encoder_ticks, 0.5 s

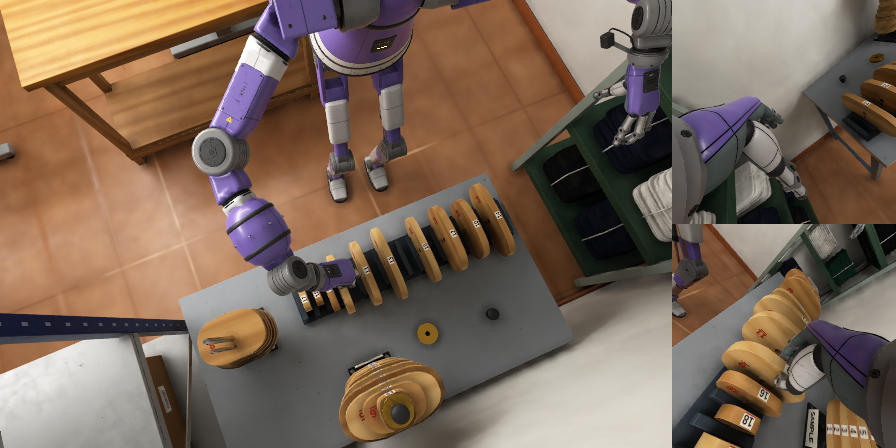R joints 72 49 -66 70 -71 60 81, 527 -243 110, 25 3 -97, -12 99 0, 13, tips 14 33 124, 23 60 125, 6 60 125, -10 40 61. L joints 91 109 -74 125 82 -50 21, 366 428 323, 0 0 -100, -100 0 0, 96, tips 15 12 123, 21 -106 124, 4 -106 125, -13 -107 122. Torso joints 477. Base. Camera 630 -283 1187, -23 6 -97, 28 96 0
2873,2611,1294,2848,1240,2736,2974,13,14,33,124,23,60,125,6,60,125,-10,40,61,3088,3293,1210,3471,2976,1477,2291,96,15,12,123,21,-106,124,4,-106,125,-13,-107,122,477,0,0,2048

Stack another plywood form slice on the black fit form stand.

2967,2675,1308,2970,1227,2813,3098,0,18,57,115,21,49,121,5,50,120,-10,42,56,3088,3293,1210,3471,2976,1477,2291,96,15,12,123,21,-106,124,4,-106,125,-13,-107,122,477,0,0,2048
